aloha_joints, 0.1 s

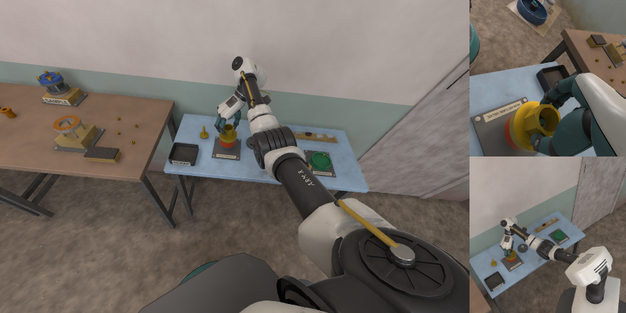R joints 66 21 46 50 -112 -95, 598 -325 128, 1 1 -100, -5 100 1, 37, tips 17 20 124, 25 73 126, 6 73 125, -10 43 56, -22 42 51. Torso joints 218. Base. Head -30 45. Camera 136 -44 656, 49 -35 -80, -49 -87 8
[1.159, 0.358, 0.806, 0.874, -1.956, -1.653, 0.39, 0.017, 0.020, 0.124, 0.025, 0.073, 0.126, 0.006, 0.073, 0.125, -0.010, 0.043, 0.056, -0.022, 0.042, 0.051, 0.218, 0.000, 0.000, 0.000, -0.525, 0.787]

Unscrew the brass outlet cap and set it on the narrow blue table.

[1.152, 0.358, 0.821, 0.873, -1.948, -1.623, 0.41, 0.018, 0.018, 0.124, 0.025, 0.075, 0.126, 0.006, 0.075, 0.125, -0.010, 0.043, 0.056, -0.022, 0.042, 0.051, 0.218, 0.000, 0.000, 0.000, -0.525, 0.787]
